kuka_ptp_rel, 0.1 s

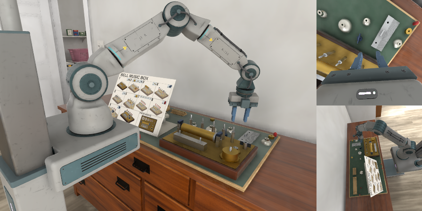R joints 19 54 -27 80 40 53 86, 588 -332 133, 15 9 -98, 54 -84 0, 41. Torso joints 611. Base. Camera -273 -589 462, 72 62 -31, 65 -76 0

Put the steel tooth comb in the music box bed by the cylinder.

PTP_REL {A1 -0.64, A2 2.22, A3 -0.56, A4 -2.25, A5 2.42, A6 -1.67, A7 6.41}
